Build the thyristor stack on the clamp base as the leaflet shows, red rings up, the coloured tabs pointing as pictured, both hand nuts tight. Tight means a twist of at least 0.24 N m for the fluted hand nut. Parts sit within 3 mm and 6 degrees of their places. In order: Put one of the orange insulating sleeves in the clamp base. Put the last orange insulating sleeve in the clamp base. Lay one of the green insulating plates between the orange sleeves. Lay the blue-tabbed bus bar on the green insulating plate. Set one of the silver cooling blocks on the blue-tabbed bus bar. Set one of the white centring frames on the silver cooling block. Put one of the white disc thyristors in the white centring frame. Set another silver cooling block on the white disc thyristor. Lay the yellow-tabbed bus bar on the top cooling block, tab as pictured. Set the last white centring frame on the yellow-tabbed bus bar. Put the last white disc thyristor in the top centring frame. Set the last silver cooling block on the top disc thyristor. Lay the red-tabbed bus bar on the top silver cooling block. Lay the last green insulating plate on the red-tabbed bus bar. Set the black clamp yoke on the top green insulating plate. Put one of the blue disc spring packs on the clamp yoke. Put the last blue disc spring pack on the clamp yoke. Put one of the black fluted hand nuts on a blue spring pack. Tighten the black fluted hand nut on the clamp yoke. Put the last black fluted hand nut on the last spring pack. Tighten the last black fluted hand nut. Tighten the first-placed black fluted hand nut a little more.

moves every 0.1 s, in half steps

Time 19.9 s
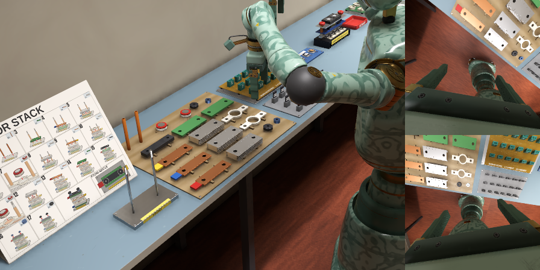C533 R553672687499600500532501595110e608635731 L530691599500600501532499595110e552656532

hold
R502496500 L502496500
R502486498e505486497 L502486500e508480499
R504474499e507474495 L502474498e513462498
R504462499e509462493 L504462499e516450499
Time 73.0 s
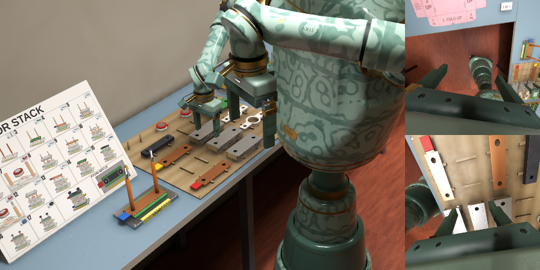C533 R488749632499600500425500566072e517660690 L514642465499600501452499588110e583599445

R577562594e570472530
R564550576e562488519
R544536552e541494511
R520518524e524502504
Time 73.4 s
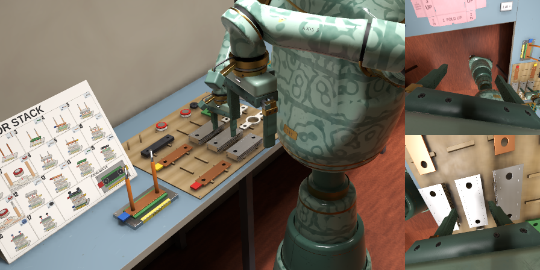C533 R501759647499600500425499566072e529656694 L514642465499600500452499588110e583599445

hold
hold
hold
R500518502498500500500
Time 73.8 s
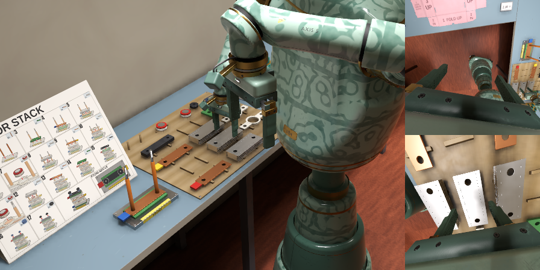C533 R502760649500600500425499567072e530657694 L514642465499600500452499588110e583599445

R497536504498500500497
R497536504
R498524502
R502512500
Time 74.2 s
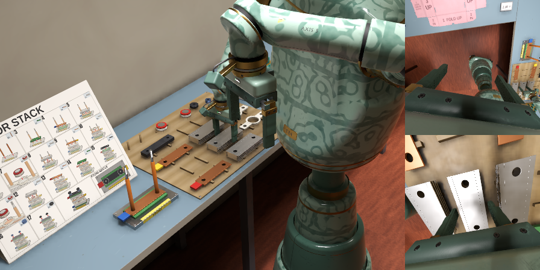C533 R502767649500600500425500567069e531662693 L514642465499600500452499588110e583599445

R500502500500500500460
R500498500500500500460
R500498500500500500490
R500498500500502500490
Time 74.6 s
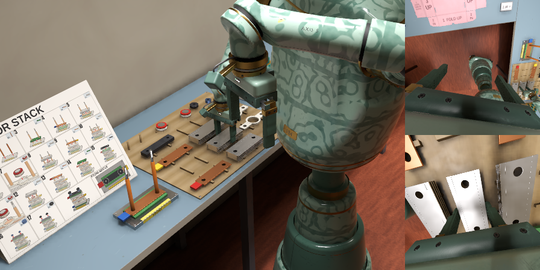C533 R502768649500600500425500567056e532662692 L514642465499600500452499588110e583599445

R498494498500500500490
R485468479
R467436458500500500500
R448422434
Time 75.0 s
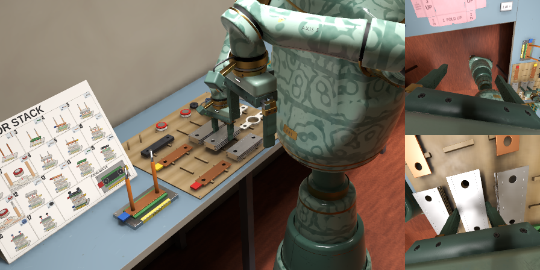C533 R498761645500600500426500567056e528660693 L514642465499600500452499588110e583599445

R437420418
R432420413
R432420413
R434422413
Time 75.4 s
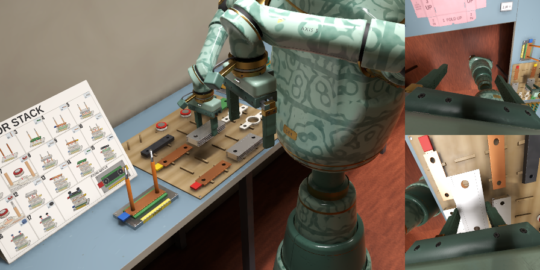C533 R484745628500600500426500567056e513661688 L514642465499600500452499588110e583599445

R432422411
R430422411
R428422411
R428424409
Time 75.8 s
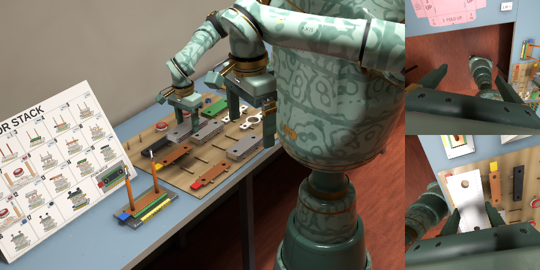C533 R470729610501600500426501567056e501671675 L514642465499600500452499588110e583599445

R427430406
R423446404e429526394
R420466399499500504500
R419490395
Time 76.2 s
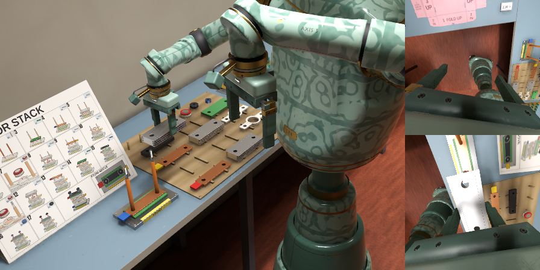C533 R454718589501600500425501567056e485677653 L514642465499600500452499588110e583599445

R418506397
R428514409e479520387
R444512425e490514403
R468506460
